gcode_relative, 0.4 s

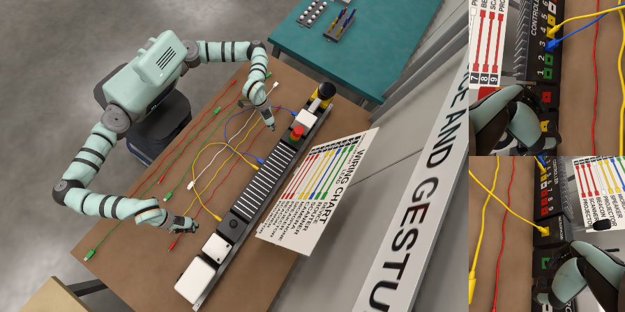R 639 -382 89, 26 -29 -92, 74 67 0, 10, tips 15 24 90, 14 56 92, 5 36 62. L 639 189 88, 12 44 -89, -88 46 11, 10, tips 14 -23 91, 15 -56 92, 5 -37 62. Base. Camera 778 -371 1025, -17 33 -93, 81 58 6

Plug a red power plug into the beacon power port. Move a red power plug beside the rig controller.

T1 G91 G1 X-11.3 Y-40.5 Z-8.7 A0.0 B-0.8 C-21.5 S10.1
T2 G91 G1 X-11.4 Y78.5 Z-9.8 A-2.5 B-3.2 C13.4 S10.1
